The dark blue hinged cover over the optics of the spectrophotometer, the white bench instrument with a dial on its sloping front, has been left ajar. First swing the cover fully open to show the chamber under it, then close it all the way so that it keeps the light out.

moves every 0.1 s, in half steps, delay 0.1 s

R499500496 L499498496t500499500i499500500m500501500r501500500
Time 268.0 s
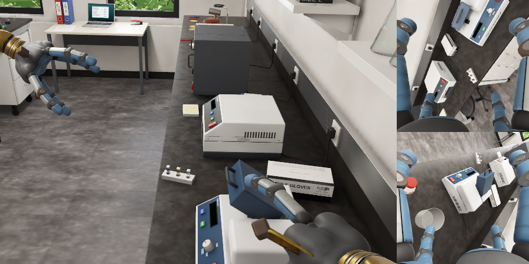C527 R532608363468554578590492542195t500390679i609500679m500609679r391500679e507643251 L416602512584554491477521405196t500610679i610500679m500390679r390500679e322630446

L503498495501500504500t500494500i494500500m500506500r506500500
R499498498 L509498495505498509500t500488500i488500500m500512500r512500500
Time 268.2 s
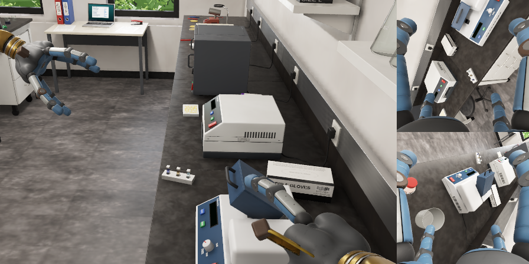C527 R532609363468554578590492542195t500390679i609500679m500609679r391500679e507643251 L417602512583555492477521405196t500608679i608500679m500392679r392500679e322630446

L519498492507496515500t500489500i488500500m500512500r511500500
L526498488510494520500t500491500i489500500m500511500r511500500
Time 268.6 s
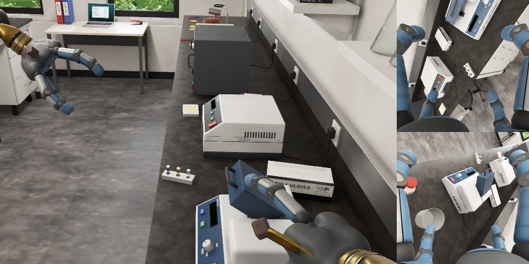C527 R532608363468554578590492542195t500390679i609500679m500609679r391500679e507643251 L421603511576565498477523406170t500595679i594500679m500406679r405500679e322628449

L550502480516494531500t500495500i489500500m500511500r511500500
L558504478518492530500t500493500i489500500m500511500r511500500e522456545
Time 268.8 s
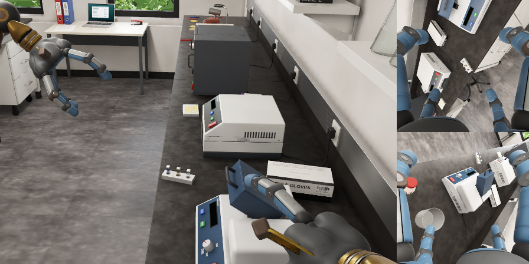C527 R532608363468554578590492542195t500390679i609500679m500609679r391500679e507643251 L426603509568573503476526406160t500592679i587500679m500413679r413500679e323624453

L564506476517494528500t500492500i489500500m500511500r511500500e529456548
L566508476516498524500t500491500i488500500m500511500r511500500e539460545
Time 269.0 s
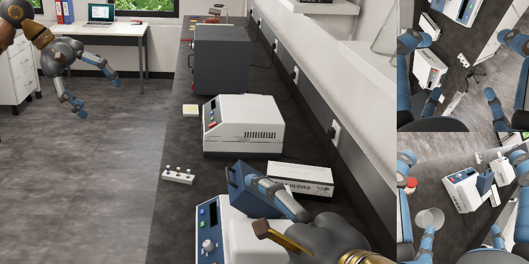C527 R532608363468554578590492542195t500390679i609500679m500609679r391500679e507643251 L432604508559580510476529407149t500588679i581500679m500419679r419500679e325619458

L566510476513502521500t500491500i488500500m500512500r512500500e532452544
L566512476511504515500t500491500i488500500m500512500r512500500e524442543
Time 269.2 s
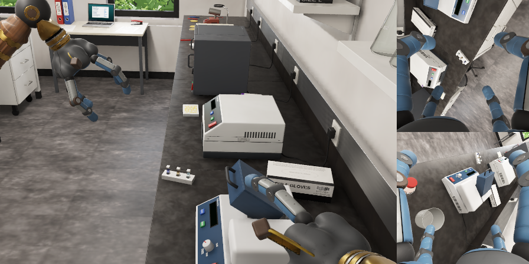C527 R532608363468554578590492542195t500390679i609500679m500609679r391500679e507643251 L441606505550585515472532409133t500580679i572500679m500428679r428500679e331612465

L564512476507504510500t500491500i488500500m500512500r512500500e534456536
L562512477504506507500t500491500i488500500m500512500r512500500e546478526
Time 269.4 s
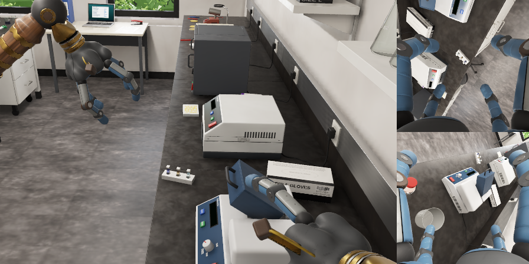C527 R532608363468554578590492542195t500390679i609500679m500609679r391500679e507643251 L447608503547587517470533411123t500576679i566500679m500433679r433500679e331609467

L562514477503510503500t500490500i488500500m500512500r512500500e550492518
L563516479502512499500t500488500i488500500m500512500r512500500e545498511
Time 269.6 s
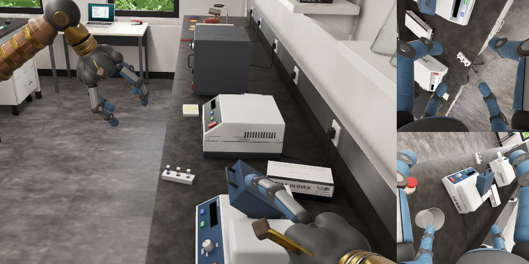C527 R532608363468554578590492542195t500390679i609500679m500609679r391500679e507643251 L454609501545588516467533412111t500570679i559500679m500440679r440500679e336606470

L563518479499512498500t500488500i494500500m500506500r506500500e544502507
L563518479499512496500t500488500i495500500m500505500r506500500e544504505
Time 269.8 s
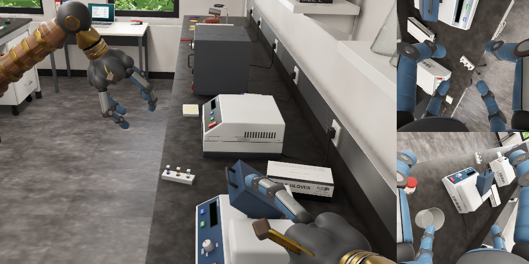C527 R532608363468554578590492542195t500390679i609500679m500609679r391500679e507643251 L461611499546588514463534414096t500563679i552500679m500447679r447500679e341605472

L560522477499512496500t500491500i499500500m500501500r501500500
L561522479501512498500t500493498i487500497m500513497r513500497
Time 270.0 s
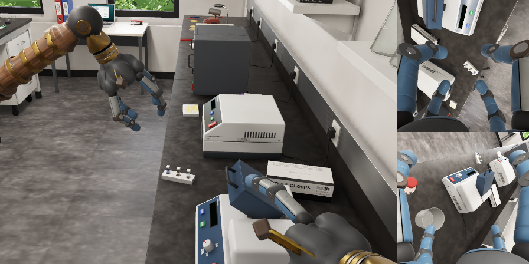C527 R532609363468554578590492542195t500390679i609500679m500609679r391500679e507643251 L468614497547587512459533415087t500555679i550500679m500449679r449500679e346606472

L559522480501510498500t500497500i499500500m500502500r501500500
L559524480501510496500t500496499i496500499m500504499r505500499
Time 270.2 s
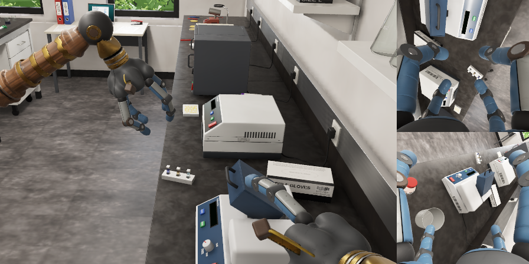C527 R532608363468554578590492542195t500390679i609500679m500609679r391500679e507643251 L475616495548587510455534417077t500551678i545500678m500455678r455500678e350606473

L559526480501510496500t500489497i489500496m500511496r511500496
L559528482501510498500t500498501i503500501m500497501r497500501
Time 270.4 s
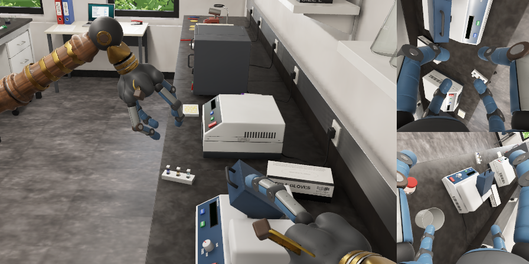C527 R532608363468554578590492542195t500390679i609500679m500609679r391500679e507643251 L483620492550587507452534419071t500547678i543500677m500457677r457500677e357608473

L557530482501510498500t500502501e550516493
L555534483501510498500t500505502
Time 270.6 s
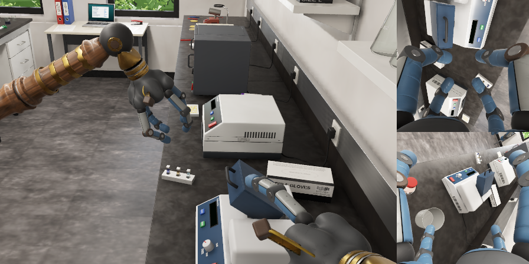C527 R532608363468554578590492542195t500390679i609500679m500609679r391500679e507643251 L490623491550586506449535421072t500547679i545500678m500455678r455500678e363609472

L554536484501510498500
L552538486501510498500
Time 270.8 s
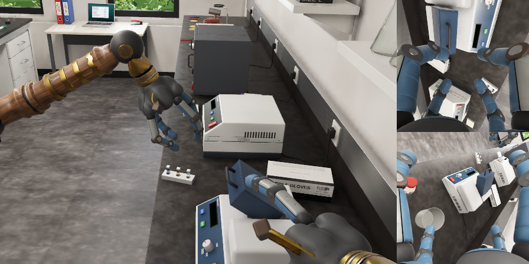C527 R532608363468554578590492542195t500390679i609500679m500609679r391500679e507643251 L497628489551586504446535423077t500549679i548500679m500452679r452500679e367611471

L551540489501508496500
L547544490501508496500
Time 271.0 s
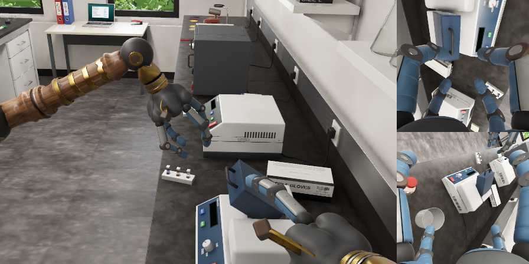C527 R532608363468554578590492542195t500390679i609500679m500609679r391500679e507643251 L501631488551586502444535425078t500549679i548500679m500452679r452500679e369611471

L539544492503508497500
L534538496503506497500e523506493
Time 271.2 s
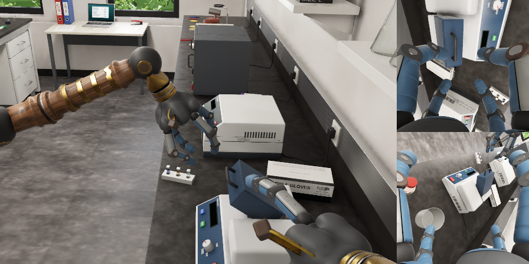C527 R532608363468554578590492542195t500390679i609500679m500609679r391500679e507643251 L507636487552585501442536427078t500549679i548500679m500452679r452500679e373613470

L524530497e518502497
L514524498
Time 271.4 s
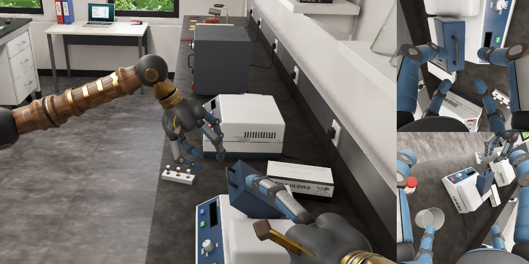C527 R532609363468554578590492542195t500390679i609500679m500609679r391500679e507643251 L511641487553585501441537429078t500549679i548500679m500452679r452500679e376614469

L506514500
L500504500500500500500
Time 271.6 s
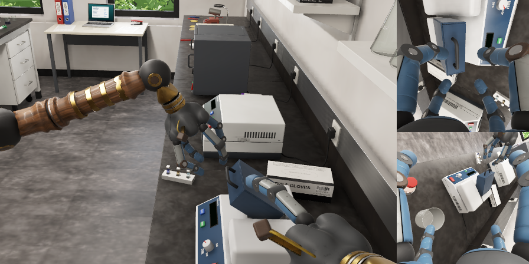C527 R532609363468554578590492542195t500390679i609500679m500609679r391500679e507643251 L512643487553585501441537429078t500549679i548500679m500452679r452500679e376615468

hold
hold
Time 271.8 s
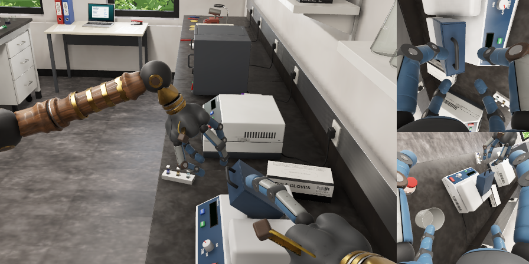C527 R532608363468554578590492542195t500390679i609500679m500609679r391500679e507643251 L512643487553585501441537429078t500549679i548500679m500452679r452500679e377615468

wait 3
L495496497
hold
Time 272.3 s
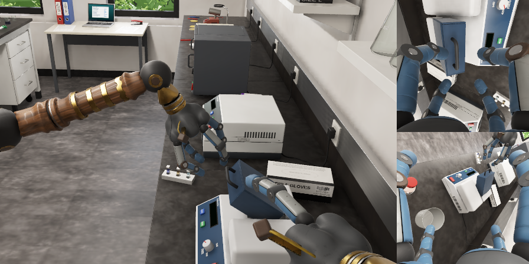C527 R532608363468554578590492542195t500390679i609500679m500609679r391500679e507643251 L512643487553585501441537429078t500549679i548500679m500452679r452500679e377615468

L496498499
hold
hold
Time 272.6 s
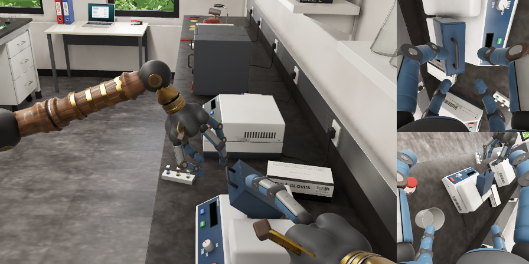C527 R532608363468554578590492542195t500390679i609500679m500609679r391500679e507643251 L512643487553585501441537429078t500549679i548500679m500452679r452500679e377615468

L511510501t500497500i496500500m500504500r504500500
L525522505t500491500i490500500m500510500r510500500
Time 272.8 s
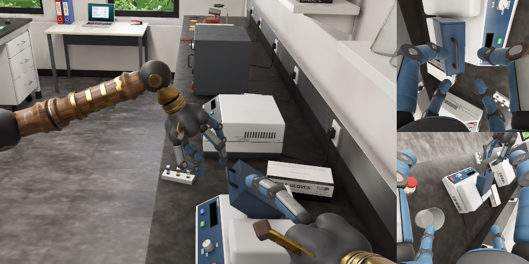C527 R532608363468554578590492542195t500390679i609500679m500609679r391500679e507643251 L513644487553585501441537428077t500548679i548500679m500452679r452500679e378615468

L531526505t500488500i487500500m500513500r513500500
L529524506t500488500i487500500m500513500r513500500
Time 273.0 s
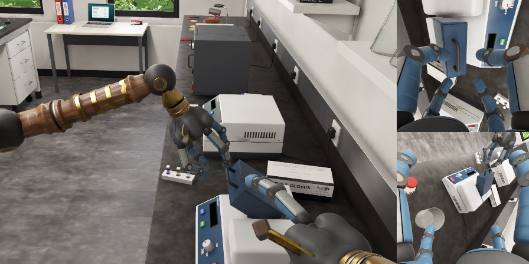C527 R532608363468554578590492542195t500390679i609500679m500609679r391500679e507643251 L516646487552585500441537429066t500543679i543500679m500458679r457500679e379615468

L524522503t500488500i487500500m500513500r513500500
L520522502501500498500t500497499i495500498m500505498r505500498
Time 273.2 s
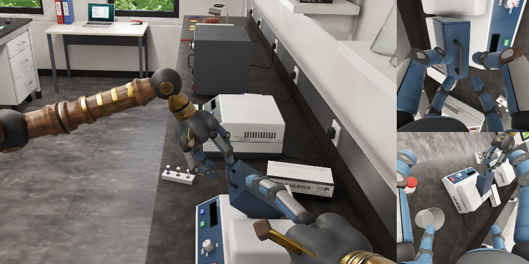C527 R532609363468554578590492542195t500390679i609500679m500609679r391500679e507643251 L519649488552585500440537429051t500535679i535500679m500465679r465500680e382615467

L515520502t500494498i491500496m500509496r509500496
L511518501t500496500i495500500m500505500r505500500
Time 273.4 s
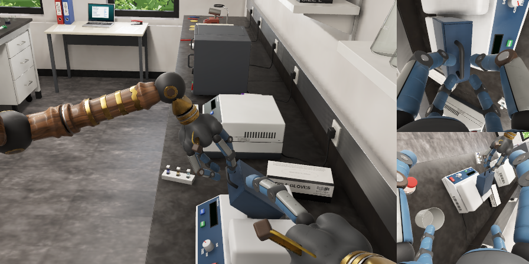C527 R532609363468554578590492542195t500390679i609500679m500609679r391500679e507643251 L522652488553585500441537429042t500532678i530500678m500470678r470500678e384615466

L506516500t500497501i498500501m500502501r502500501
L506512498t500497501i499500502m500501502r501500502
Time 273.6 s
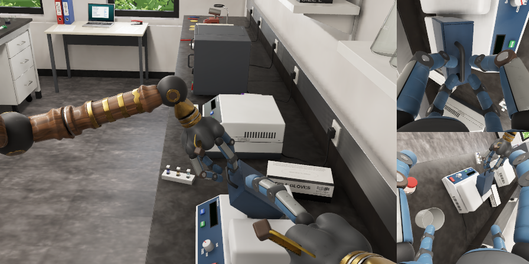C527 R532608363468554578590492542195t500390679i609500679m500609679r391500679e507643251 L523654488553585501441537429035t500528678i526500678m500474678r474500678e385616466

L504506499t500496500i496500500m500504500r504500500
L502504499t500495500r505500500
